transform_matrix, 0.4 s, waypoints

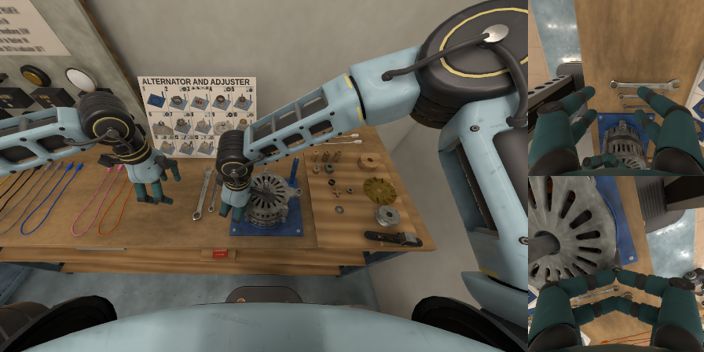R 355 71 109, 3 8 -100, -93 35 0, 1, tips 19 -8 108, 19 9 109, -19 4 107, -19 -5 107. L 379 260 164, 1 0 -100, 100 0 1, 55, tips 19 35 132, 19 -36 131, -19 -35 131, -19 35 131. Base. Head 0 54. Camera 126 2 576, 58 0 -81, 0 -100 0
right matrix: -0.353 -0.935 0.029 0.355 -0.932 0.355 0.080 0.071 -0.085 0.002 -0.996 0.109; gripper: 0.001; thumb: 0.019 -0.008 0.108; index: 0.019 0.009 0.109; middle: -0.019 0.004 0.107; ring: -0.019 -0.005 0.107
left matrix: 0.004 1.000 0.005 0.379 1.000 -0.004 -0.001 0.260 -0.001 0.005 -1.000 0.164; gripper: 0.055; thumb: 0.019 0.035 0.132; index: 0.019 -0.036 0.131; middle: -0.019 -0.035 0.131; ring: -0.019 0.035 0.131
base: 0.000 0.000 0.000
head: 0.001 0.950

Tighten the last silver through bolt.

right matrix: -0.463 -0.885 0.045 0.358 -0.882 0.465 0.074 0.070 -0.087 -0.006 -0.996 0.107; gripper: 0.000; thumb: 0.019 0.006 0.095; index: 0.019 -0.012 0.089; middle: -0.019 -0.012 0.090; ring: -0.019 0.012 0.090
left matrix: 0.004 1.000 0.005 0.379 1.000 -0.004 0.000 0.260 0.000 0.005 -1.000 0.164; thumb: 0.019 0.036 0.131; index: 0.019 -0.035 0.131; ring: -0.019 0.034 0.131
head: 0.000 0.950
